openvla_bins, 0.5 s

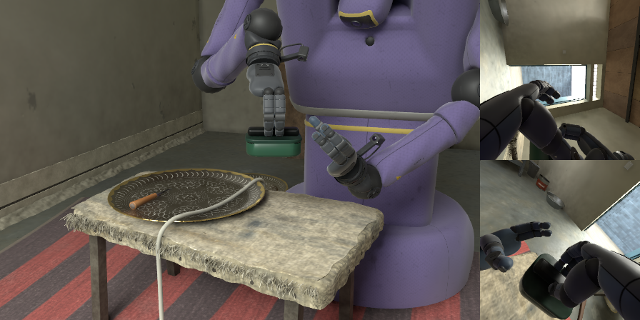R 61 -60 853, 2 96 27, -3 27 -96, 21, tips 17 24 105, 26 61 106, 7 61 106. L 138 -58 829, -72 -68 -18, 2 -28 96, 83, tips 16 16 101, 26 -97 104, 7 -97 104. Camera 688, -1 -96 -27

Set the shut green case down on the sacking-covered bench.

169 200 166 128 130 128 18 128 128 128 128 128 128 128 128 128 128 128 128 128 128 128 255 128 128 128 128 128 128 128 128 128
